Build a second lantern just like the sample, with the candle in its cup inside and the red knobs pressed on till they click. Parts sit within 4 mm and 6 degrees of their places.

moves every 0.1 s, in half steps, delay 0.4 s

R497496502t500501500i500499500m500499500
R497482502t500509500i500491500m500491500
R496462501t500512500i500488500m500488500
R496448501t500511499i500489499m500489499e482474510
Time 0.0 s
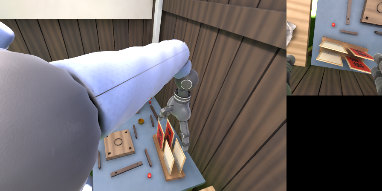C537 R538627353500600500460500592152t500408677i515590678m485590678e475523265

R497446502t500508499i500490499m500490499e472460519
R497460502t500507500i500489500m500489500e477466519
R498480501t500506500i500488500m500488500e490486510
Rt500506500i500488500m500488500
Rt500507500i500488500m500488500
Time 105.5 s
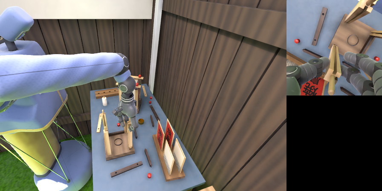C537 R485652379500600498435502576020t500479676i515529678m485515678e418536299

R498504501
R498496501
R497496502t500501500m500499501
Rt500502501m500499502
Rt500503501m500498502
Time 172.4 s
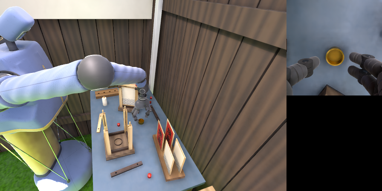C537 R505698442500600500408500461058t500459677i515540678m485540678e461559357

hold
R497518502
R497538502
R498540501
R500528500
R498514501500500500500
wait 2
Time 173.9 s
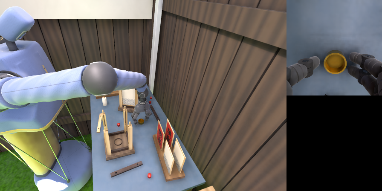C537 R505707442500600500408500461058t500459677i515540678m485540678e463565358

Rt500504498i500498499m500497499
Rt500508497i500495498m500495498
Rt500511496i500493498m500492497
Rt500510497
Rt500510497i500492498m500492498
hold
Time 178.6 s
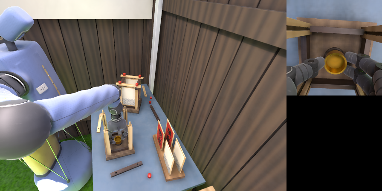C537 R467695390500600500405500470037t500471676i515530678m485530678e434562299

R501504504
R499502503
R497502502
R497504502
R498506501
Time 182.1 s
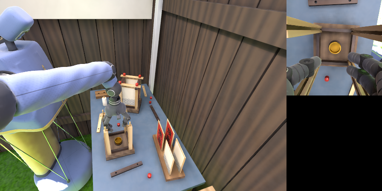C537 R468662391500600500405500470053t500462677i515537678m485537679e424546297

R472420565498490501500e479424554
R465440583498486501500e488428564
R460464596501482502500e509454562
R458484600501482502500e525474561
R458502600501482502500e535484564
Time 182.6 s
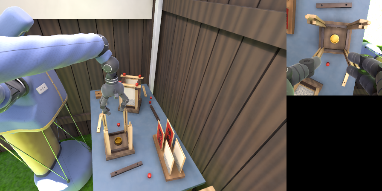C537 R465635397500600500406500467053t500462677i515537678m485537679e415530301

R456514601501482502500e538492566
R455522600501482502500e542498568
R455528600503482501500e545504571
R456536599503484501500e553514573
R458542597503484501500e561530574
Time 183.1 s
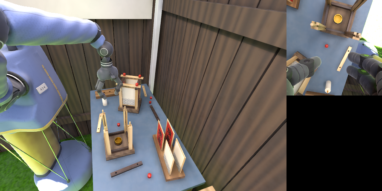C537 R454629423500600499412499452053t500462677i515537678m485537679e417516321

R459546595503484501500
R459548592503484501500
R459550592502484499500
R462556590502484499500
R461560588501486502500e539530595
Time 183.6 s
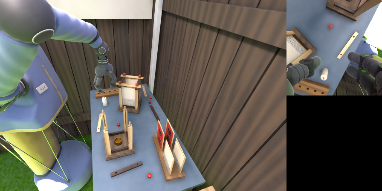C537 R443638449500600499421499439053t500462677i515537678m485537679e430516344

R462562582501486502500e535530595
R464566578502486499500e535538595
R466570577502486499500e533544594
R469578571503488501500e532552588
R473580560503490501500
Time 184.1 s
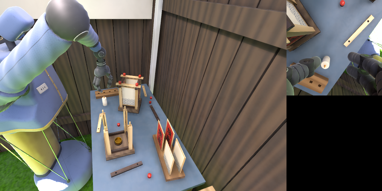C537 R432654472500600498430498428053t500462677i515537678m485537679e442523371

R483570541502492499500
R490552521
R496528508
hold
hold
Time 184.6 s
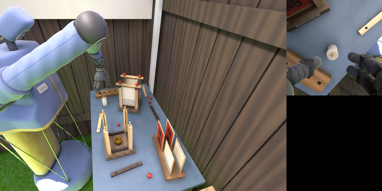C537 R425674491499600498439498421053t500462677i515537678m485537679e450534398

hold
R498520501502500499500t500501500m500499500
R497542499i500499500
R497560499e520540515
R498564501e519544521
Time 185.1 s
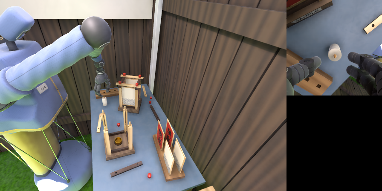C537 R424679492500600499440499420053t500462677i515537678m485537679e452539403

R497552502e516538516
R497532502e512526506
R498514501e506512501
hold
hold
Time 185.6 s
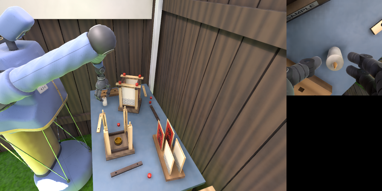C537 R424693492500600499440499420051t500462677i515536678m485536679e456547407

hold
Rt500505500i500496500m500495500
Rt500512500i500488500m500487500
Rt500512500i500488500m500487500
Rt500513500i500488500m500487500
Rt500505500i500488500m500496500
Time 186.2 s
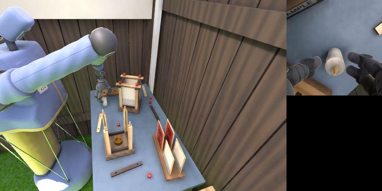C537 R424696492500600500440500420051t500462677i515536678m485536679e457550408

Rt500504498i500499499m500496498
Rt500507497i500498498m500494497
Rt500509496i500497497m500493497
Rt500507497
hold
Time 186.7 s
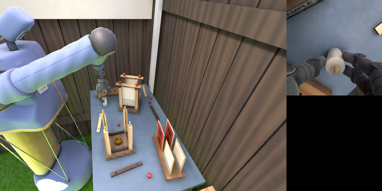C537 R424696492500600500440500420029t500473678i515524679m485526680e457550408

hold
Ri500497499
hold
R498494501
R498476501
R497450499
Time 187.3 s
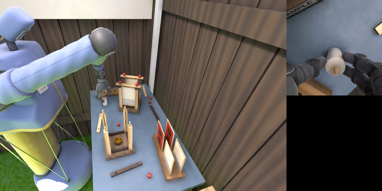C537 R424696492500600500440500420029t500474676i515524677m485525678e457550408

R500424493
R505406487500502500500e476440448
R510400476501506502500e473436433
R514402464501510502500t500508498i500495499m500492498e472440425
R519408450498512501500t500509497
R525414441498514501500t500510497i500494498m500491497
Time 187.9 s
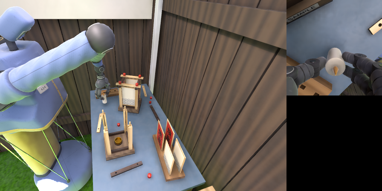C537 R424686491501600500440500420029t500474676i515524677m485525678e454544404

R529424433498516501500
R530430428498516501500
R533438421498518501500e466472402
R533446418497520499500
R535452414497520499500
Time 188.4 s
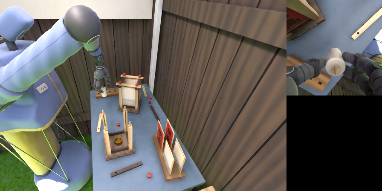C537 R429661480500600501433501426028t500474676i515524678m485525678e446528382

R537456413498520501500
R539462409498522501500e461496403
R538468408497522499500e460496408
R536472409497522499500e463504411
R540476407497522499500e462508414
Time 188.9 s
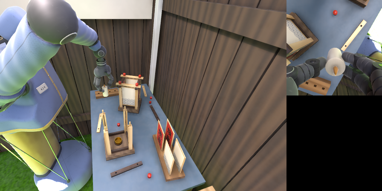C537 R438645458500600500421500439028t500474676i515524677m485525678e438521354

R539482405497522499500e463512416
R540486404499522498500e462514421
R541492405499522498500
R540496404497522499500e466518434
R540504404497522499500e455498449
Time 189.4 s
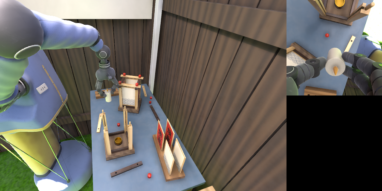C537 R449637432500600501410500456028t500474676i515524677m485525678e427521328

R538514408497522499500e458500454
R535532417496520498500e480524453
R530554431496516498500e505554451
R519580460
R505600487499502498500
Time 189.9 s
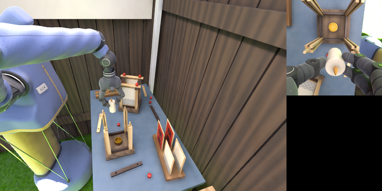C537 R461636405499600501403500476028t500474676i515524677m485525678e415524308

R498606504e543556495
R496604505499500498500e542552500
R497596502e539552500
R497586502e535552498
R497562502e525540497
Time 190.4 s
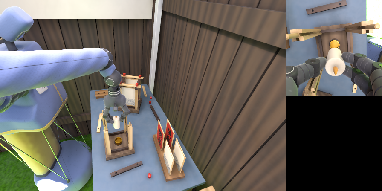C537 R468653390499600500401499487028t500474676i515524677m485525678e418536299

R497538502
R497514502
Rt500508498i500496499m500492498
Rt500506498i500497499m500493498
hold
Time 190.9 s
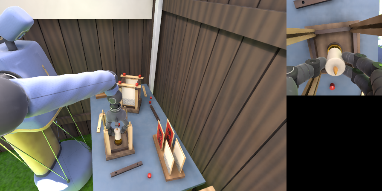C537 R467678390499600500401499487028t500474676i515524677m485525678e428548300

R499498503t500507498
R499502503
R499506503
R499506503
R498504501
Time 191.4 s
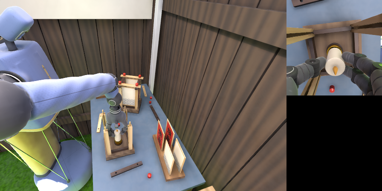C537 R467680390500600500401500487029t500473676i515524677m485525678e428550300

R497502502
R497502502
R498504501
R498506501
R498506504
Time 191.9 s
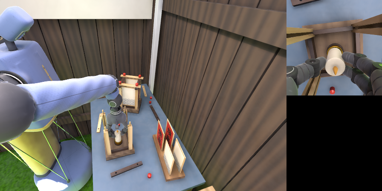C537 R468682390500600500401500487029t500474676i515524677m485525678e429551300

R498506504
R498506501
R498508501
R497508502
R497506502
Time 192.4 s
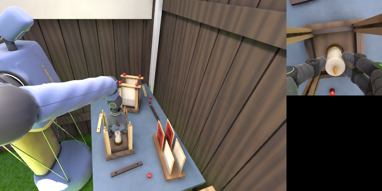C537 R467684391500600500401500487029t500474676i515524677m485525678e430552300

hold
R499498503
hold
hold
Rt500506499i500498500m500495499
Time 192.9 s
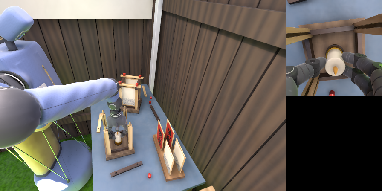C537 R467687390500600500401500487029t500474676i515524677m485525678e431554300

Rt500502500i500499500m500498500
Rt500499500i500501500m500501500
Rt500498500i500502500m500502500
Rt500497500i500503500m500503500
Rt500496500i500504500m500504500
Rt500495500i500505500m500505500
hold
Ri500503500
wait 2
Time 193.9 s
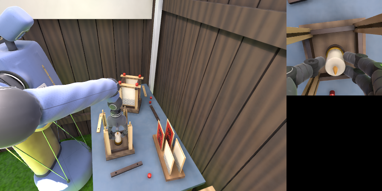C537 R468687391500600500401500487036t500470677i515528678m485529679e431554300

Ri500501500
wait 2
R498476501
R497452502e481474496
R497424502e471458496
R497402502e462450495
R499390503e459450494
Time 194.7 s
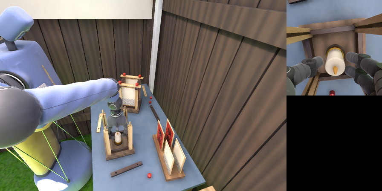C537 R468687391500600500401500487043t500466677i515532678m485532679e431554300

R499390503e461452496
R508390502e464452501
R521394502e471456511
R547408504e487462524
R571422504499498503500e505470535
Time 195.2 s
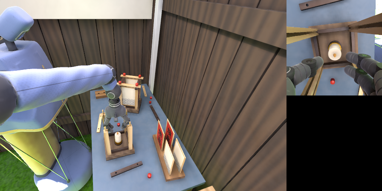C537 R467666391501600500401501487044t500466677i515532678m485532679e422542299

R592442502498496501500e521478544
R600460501498496501500e533486550
R604474503e540494555
R606486502499498498500e546500558
R606500502499496498500e551508559
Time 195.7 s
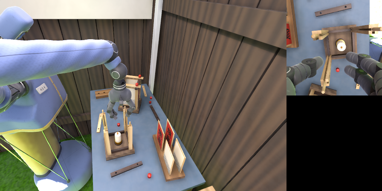C537 R477640391500600500401500486044t500466677i515533678m485532679e416530303

R606512502e554516560
R603530501498498497500
R596542501498496497500
R583560501
R566574500
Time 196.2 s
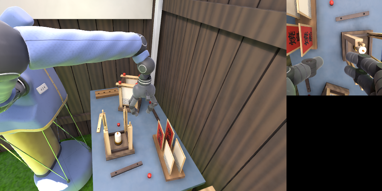C537 R506634391497600500401497483044t500466677i515533678m485532679e427528319

R539572500
R516556501
R501528502
R497508502499500498500
hold
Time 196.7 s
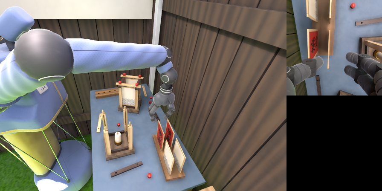C537 R531648391497600500402497481044t500466677i515533678m485532679e442537333

R498498501
Rt500505499i500496500m500495499
R498506501t500512499i500489500m500488499
R498512501500498500500t500511500i500489500e507508503
R498516501t500503500i500498500m500497500e507510503
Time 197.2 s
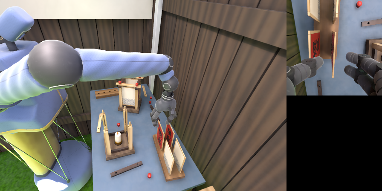C537 R533656391498600499402498481044t500466677i515533678m485532679e445542333

R497516502t500501500i500498500m500498500
R497518502t500502500i500498500m500499500
R498516501t500508498i500494499m500495499
R498516501t500501500i500499500m500499500
R497516502t500504499i500496499m500496499
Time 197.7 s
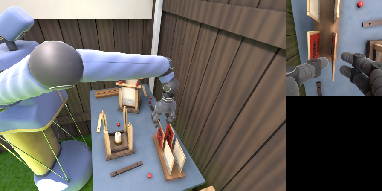C537 R533658391498600499402498480024t500477676i515523678m485522678e445542333

R497514502t500497501i500500501m500501500
R498514501t500498501m500501501
hold
hold
hold
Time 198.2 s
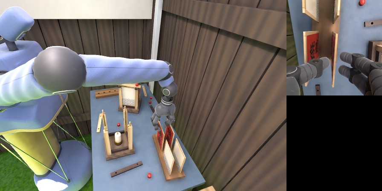C537 R533664391498600499402497480018t500480676i515520677m485520677e447546333

hold
R497498502
hold
hold
R497496502
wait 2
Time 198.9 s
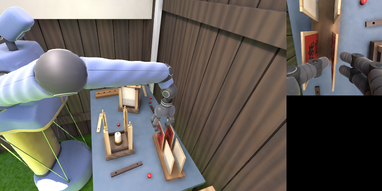C537 R533666391498600499402498480020t500478677i515521678m485521678e447547332

hold
R498498504t500505500i500494500m500494500
hold
R498496504t500505500i500494500m500494500
Rt500505500i500494500m500494500
Rt500505500i500494500m500494500
Rt500505500i500494499m500494499
Rt500505500i500495499m500494499
Rt500502499i500497499m500498499
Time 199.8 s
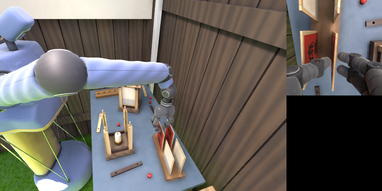C537 R533666391498600499402498480010t500483677i515515679m485516678e447547332

Rt500506497i500494498m500495498
Rt500511494i500491496m500492496
R498496501
R498480501t500512495i500490496m500491496
R498464504t500511495
R498450504
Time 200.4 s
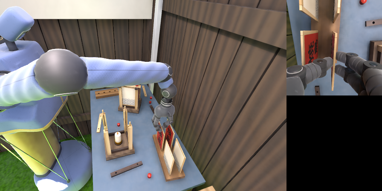C537 R533666391498600499402498480001t500487677i515510679m485510678e447547332

R497440502
R493422500e484464511
R487406502e478454513
R480396502e471450511
R472398502e469452507
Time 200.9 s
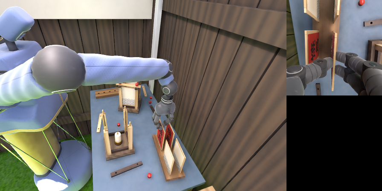C537 R533660391498600499402498480000t500488676i515509678m485510678e446544333

R461402500498498501500e465452502
R454404500e454440508
R446408499499498503500e445430512
R438410499e445440502
R431416499499498503500e445450492
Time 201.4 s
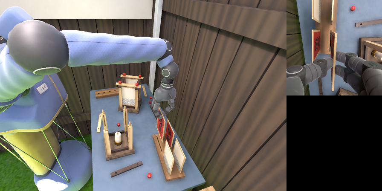C537 R529636391498600499402498480000t500488676i515509678m485510678e437530334

R427424497499496503500e434442500
R423430498499496503500e432444496
R416432498e436456486
R412438496499498503500
R410446497499496503500
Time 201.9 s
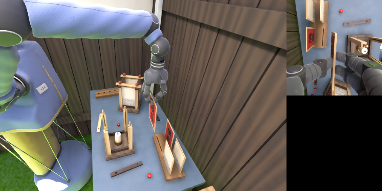C537 R514611390498600499402498478000t500488676i515509678m485510678e421513332

R407452496499496503500
R403458497499496503500e439480469
R400466496499496506500e438484467
R397474499499496506500e443490464
R397488499499496503500e446500454
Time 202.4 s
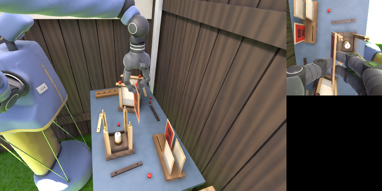C537 R492594388498600499403497475000t500488676i515509678m485510678e402501326

R400504496499496503500e452510448
R419528495e473520451
R443546498501498504500
R470546502
R490532502
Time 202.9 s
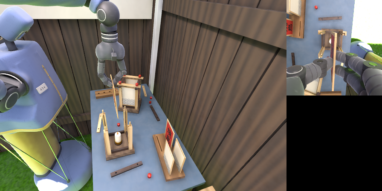C537 R465587387497600498404496472000t500488676i515509678m485510678e383497315

R496514505
R496502505500500500500
hold
hold
hold
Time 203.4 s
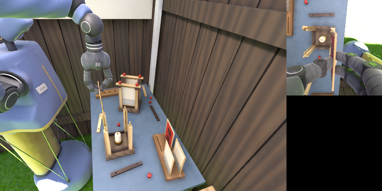C537 R452597385495600498405495470000t500488676i515509678m485510678e381502305

R498498501499500498500
hold
R497498502499500496500
hold
R494500502499500496500
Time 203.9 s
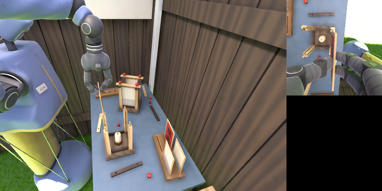C537 R451597386495600498405495470000t500488676i515509678m485510678e381503305

hold
R497498502499502496500
R498498504499502496500
R498498504499500496500
R497498502
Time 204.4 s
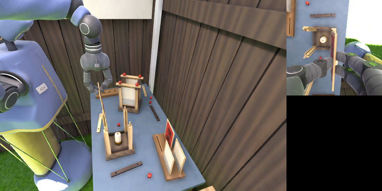C537 R451598386498600497405497470000t500488676i515509678m485510678e380503304

R497500502498500497500
R497504502m500492497
R496506505
R498508504
R498508501
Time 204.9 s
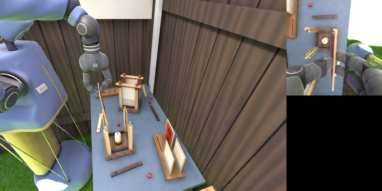C537 R451598386501600497404500471000t500488676i515509678m485510678e379503303

R497508502
R497506502
R498506504e498504494
R498508504
R497508502
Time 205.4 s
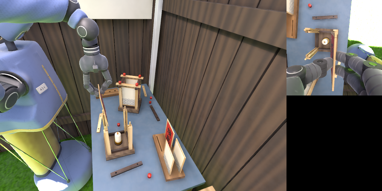C537 R451600386502600496404501471000t500488676i515509678m485510678e380504303

R498508501
R498508501
R497508502
R497506502
R497504502
